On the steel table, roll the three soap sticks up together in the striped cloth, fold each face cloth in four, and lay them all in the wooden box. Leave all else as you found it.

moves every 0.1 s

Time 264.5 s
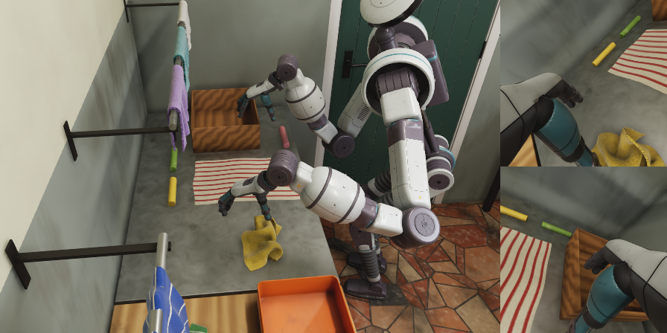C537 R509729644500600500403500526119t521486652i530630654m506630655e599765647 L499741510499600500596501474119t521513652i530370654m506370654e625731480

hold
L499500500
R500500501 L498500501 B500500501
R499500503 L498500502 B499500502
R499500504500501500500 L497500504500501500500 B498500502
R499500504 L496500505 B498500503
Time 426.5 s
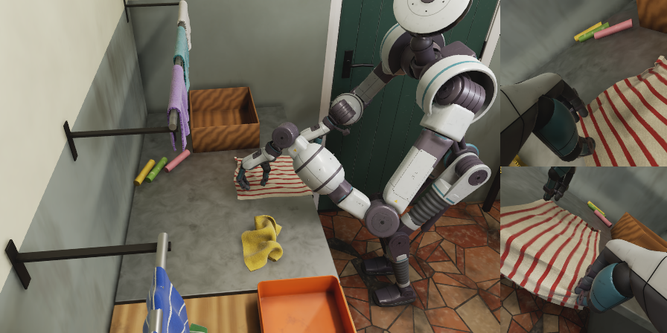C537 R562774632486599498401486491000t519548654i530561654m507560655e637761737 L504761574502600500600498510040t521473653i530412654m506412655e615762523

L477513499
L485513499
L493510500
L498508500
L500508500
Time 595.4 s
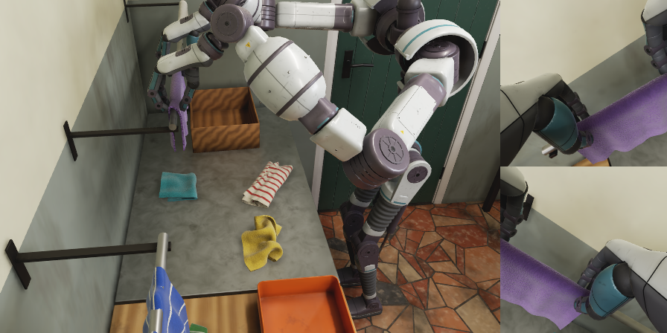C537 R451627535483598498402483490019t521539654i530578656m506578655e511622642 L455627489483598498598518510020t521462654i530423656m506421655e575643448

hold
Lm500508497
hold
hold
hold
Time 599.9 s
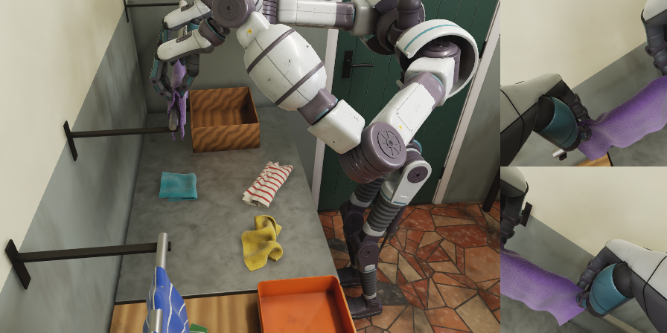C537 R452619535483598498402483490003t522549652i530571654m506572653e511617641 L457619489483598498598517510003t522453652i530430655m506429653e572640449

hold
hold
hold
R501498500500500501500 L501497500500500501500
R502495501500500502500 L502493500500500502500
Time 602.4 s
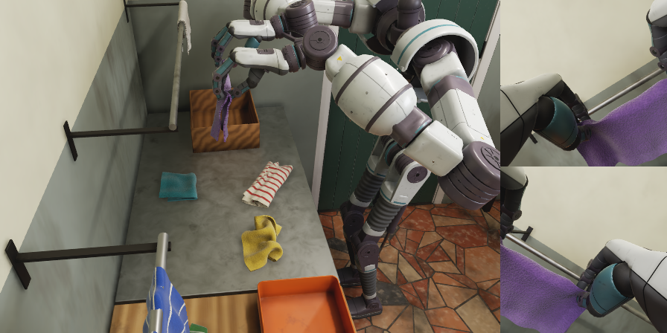C537 R484627539442581494419442492002t521549651i530572654m506572653e511618655 L488625492442581494581558509002t522452652i530430655m506429654e624640429

R501547502500500495500e498528504 L501547501501500495500t501487495
R499544502501500494500e499526504 L499545502500500494500
R496547502501500493500e500527504 L497547502500500493500
R494550502501500492500e500529505 L495550502501500492500
R493549502501500492500e501528506 L493550501501500492500
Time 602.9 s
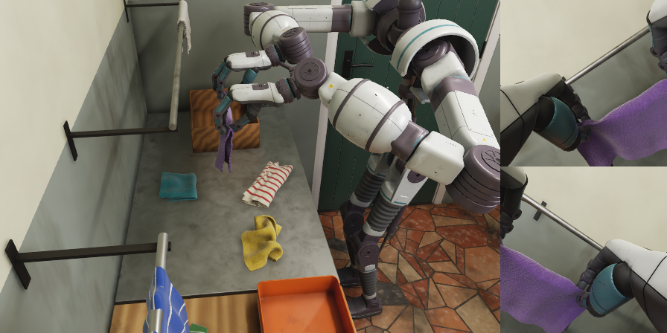C537 R484652540452588495413452491002t521549651i530571654m506572653e510633657 L488650493452587495587549509002t522452652i530430655m506429654e627643429

R493550502501500491500e502528506 L493551502501500491500
R492551502501500491500e502529507 L493552502501500490500
R491551503501500490500e503528507 L492551502501500490500
R490551503501500490500e504527507 L490551503501500491500
R489549503500500491500e504525506 L489549502501500491500
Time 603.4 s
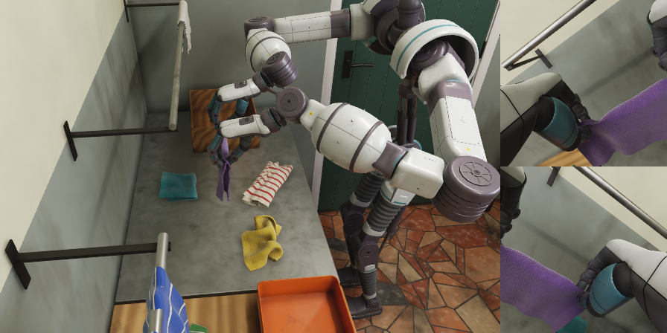C537 R480679541468595497406467490002t521548652i530571654m506572653e511648660 L484677494467594497594533510002t522453652i530431655m506429654e621653431

R489548502500500492500e504524506 L489547502501500491500
R488546502500500492500e504523504 L489546502501500492500
R485544502501500492500e507528503 L485544501500500493500
R481545502501500492500 L482546501501500492500
R477546501500500492500 L477546501501500492500
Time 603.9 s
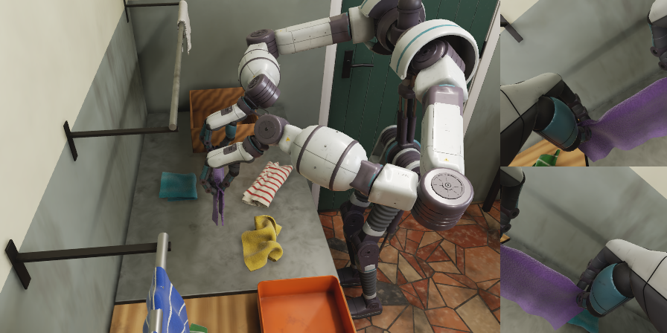C537 R473704542482598499402482490002t521548652i530571654m506572653e514661661 L477702495482598498598518510002t522453652i530431654m506430653e611664436

R473543501500500493500 L473545500501500493500
R471541501500500494500e504514496 L472541500500500494500
R471537500500500495500e503510494 L473537500500500494500
R474530500500500496500e502508493 L474530500500500496500
R477524499500500497500 L476525499500500497500
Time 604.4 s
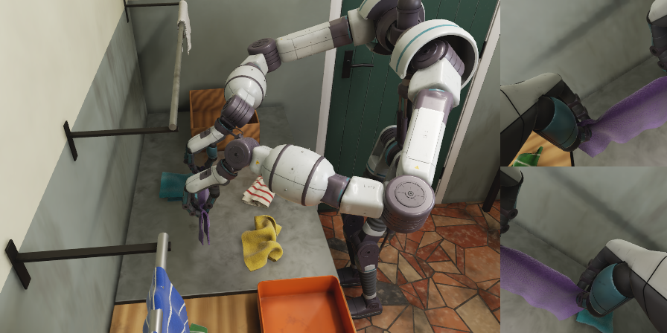C537 R459725543494600500401494490003t521548652i530570654m506571653e516669658 L463723495494600500599506510002t522453652i530431654m506430653e597676445

R478519499i500490497 L478520499
R478517499 L479517498e484506511
R478515499499500500500 L480515498500500500500
R479513498t502514495 L480514499
R481511498500500500500i499490496m500496499 L481513499
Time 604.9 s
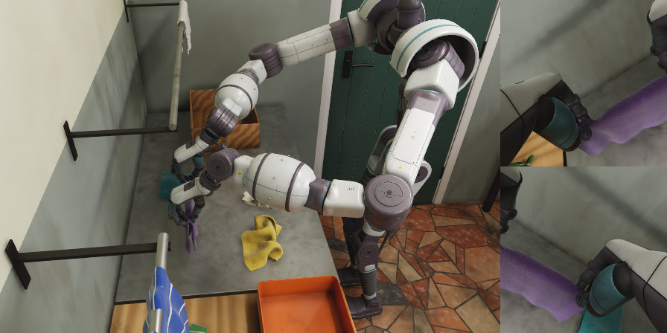C537 R448734542496600500401496490003t521548652i530570654m506571653e517672653 L452732494496600500599504510002t522453652i530431654m506430653e587680452

R483510499 L483511499
R486506499500500500500 L487506498500499500500
R491504499 L491504499
Re499497499
R499500501 L499500500
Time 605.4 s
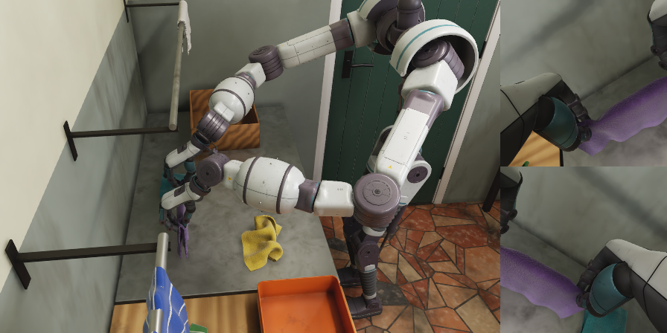C537 R442738541497600500401497490002t521547652i530570654m506571653e517672649 L446736494497600500599503511002t522453652i530431654m506430653e583682456

hold
R500500500
hold
R500502500 L500502500
R500504500 L500505500
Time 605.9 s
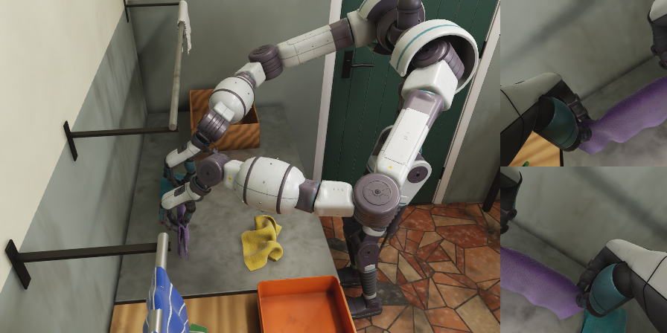C537 R442738541497600500401497490002t521547652i530570654m506571653e517672650 L446736494496600500599504511002t522453652i530431654m506430653e583682456

R500507500500500501500 L500508500500500501500
R501510500499499502500 L501510500499500502500
R503512500499499504500 L503511500499500504500
R508514501499500507500 L508513501499500507500
R512514501499500509500 L512514501499500509500
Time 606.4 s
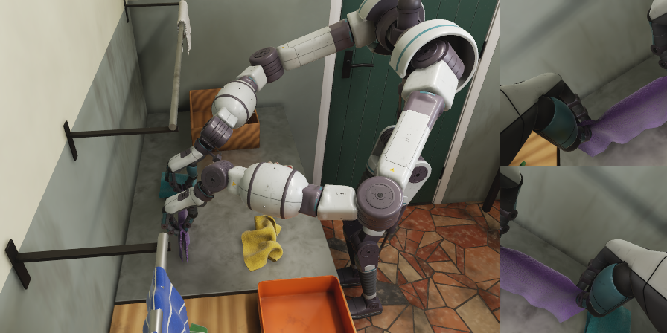C537 R443744542491600499401491490002t521548652i530570654m506571653e519676651 L447741494491600499599509511002t522453652i530431654m506430653e586685455

R515512501499500509500 L515513501499500509500
R516510501499500509500e505510509 L516510500499500509500
R516510502499500508500e505509509 L517510501499500509500
R517510502500500508500e505510508 L517510502499500508500
R518510502500500508500e506512507 L517510502499501508500
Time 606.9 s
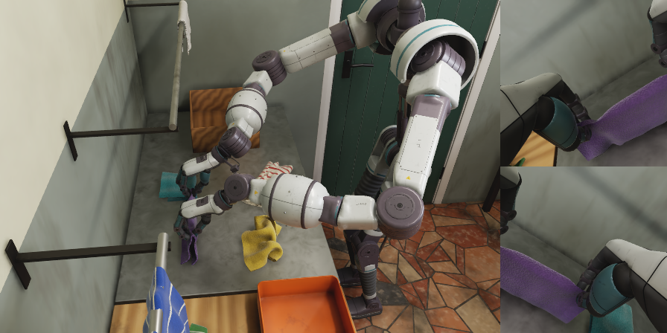C537 R451749542475597497404475490002t521548652i530570654m506571653e522682656 L455747495475597497596525510002t522453652i530431654m506430653e600690452

R518510502499500508500e506512506 L517510502499501508500
R516509502499501508500 L517509501499500508500
R516511501499500508500 L517511502499500508500
R516513501499500508500 L517514502499500508500
R515513502499500509500 L515514501499500509500
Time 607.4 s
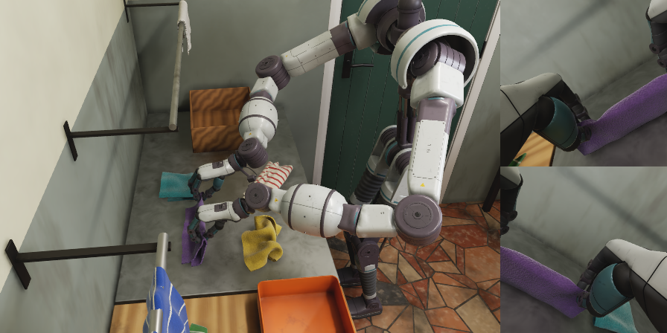C537 R459754543461592496409461491002t521548652i530571654m506571654e525689659 L463752496461592496591539509002t522453652i530431655m506430654e613696451

R516514501500500509500 L514514502499500509500
R515514501500500509500e506512499 L515515502499500509500e524519508
R513513501499500508500 L514514501499500509500e524520510
R512513501499500508500 L512513501499500508500e524523514
R511512501499500508500 L511513502499500508500e524525517
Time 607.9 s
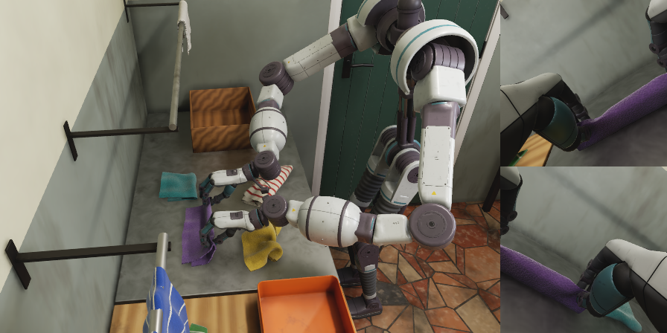C537 R466761544447585494416447491002t521549652i530571654m506571654e529695659 L470758496447585495584553509002t522452652i530431655m506429654e626706456

R511512501499500508500 L511513501499500508500e523525519
R510512502500500507500 L510513502499500507500e523526522
R508510501500500507500 L509510501499500507500e521524522
R507509501500500505500 L507509501499500505500e517520519
R505507501500500503500 L505507500499500503500e512514514
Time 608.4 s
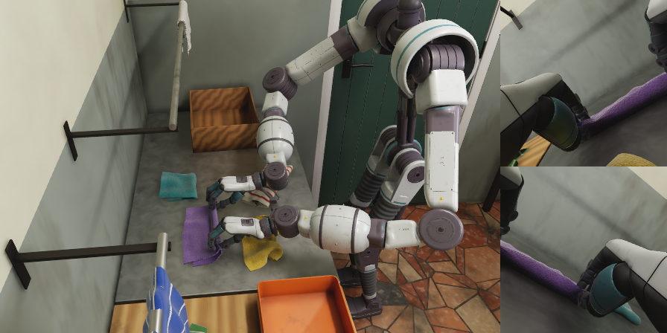C537 R470766544437578494423437492002t521549651i530571654m506571654e533701658 L475764497437578494577563508002t522452652i530431655m506429654e637718465

R501501500 L501502500e505508508
L500500500500499501500e502502503
hold
R500500500
hold
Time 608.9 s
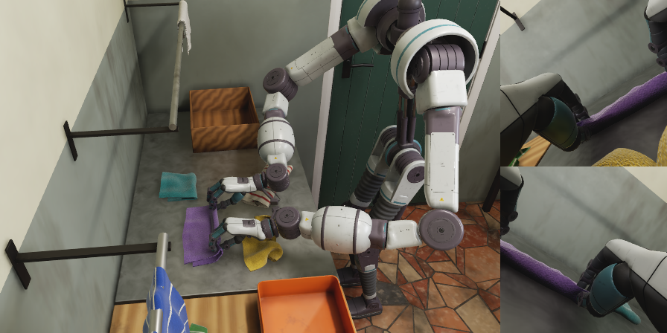C537 R471766544436577494424436492002t521549651i530571654m506571654e533701658 L475764497436577493576564508002t522452652i530430655m506429654e638719467

hold
L500500500
R501501500 L501501500
R502502500 L502502500
R504502501 L504502500
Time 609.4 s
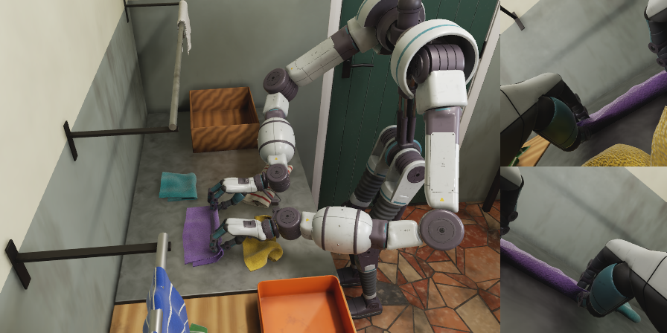C537 R471767544436577494424436492002t521549651i530571654m506571654e533701658 L475765497436577493576564508002t522452652i530430655m506429654e638720468

R505502501 L505502501
R505503501 L505503501
R505503500 L505503501
R504502500 L504503500
R503502500 L503502500
